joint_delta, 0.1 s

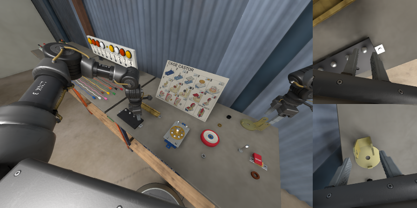R joints 101 31 -140 37 -68 40 18, 636 -533 109, 0 0 -100, -99 15 0, 60. L joints 100 29 -118 106 -66 3 -80, 503 227 53, -1 0 -100, -90 -43 1, 27. Torso joints 739. Base. Camera 129 20 596, 68 16 -72, 23 -97 0

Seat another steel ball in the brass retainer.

R501501502502499498501500 L498502498500501496498500 B500500500
